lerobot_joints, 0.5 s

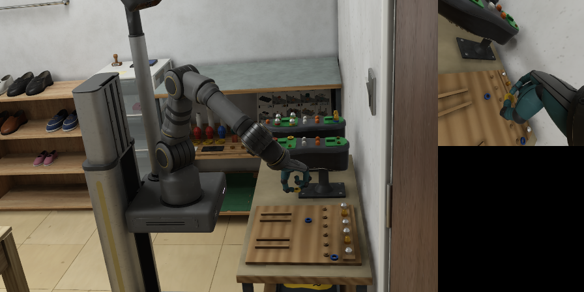R joints 39 14 -1 102 44 57 -92, 447 -190 122, 2 0 -100, 87 49 2, 7, tips 14 25 90, 15 52 92, 5 38 54. Torso joints 406. Base. Camera 515 -1448 790, -20 90 -38, 98 17 -11
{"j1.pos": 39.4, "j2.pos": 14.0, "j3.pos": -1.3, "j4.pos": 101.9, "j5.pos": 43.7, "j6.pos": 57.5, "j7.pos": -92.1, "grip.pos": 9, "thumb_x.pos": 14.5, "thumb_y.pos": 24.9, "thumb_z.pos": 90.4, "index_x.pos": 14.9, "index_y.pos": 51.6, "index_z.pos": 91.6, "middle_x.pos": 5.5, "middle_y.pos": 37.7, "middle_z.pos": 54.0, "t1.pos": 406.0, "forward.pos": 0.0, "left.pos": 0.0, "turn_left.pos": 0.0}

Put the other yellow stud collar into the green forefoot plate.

{"j1.pos": 31.0, "j2.pos": -4.7, "j3.pos": 4.6, "j4.pos": 110.8, "j5.pos": 38.8, "j6.pos": 59.0, "j7.pos": -75.7, "grip.pos": 0, "thumb_x.pos": 14.7, "thumb_y.pos": 28.8, "thumb_z.pos": 89.1, "index_x.pos": 15.4, "index_y.pos": 47.9, "index_z.pos": 90.2, "middle_x.pos": 5.5, "middle_y.pos": 37.7, "middle_z.pos": 53.9, "t1.pos": 406.0, "forward.pos": 0.0, "left.pos": 0.1, "turn_left.pos": 0.0}
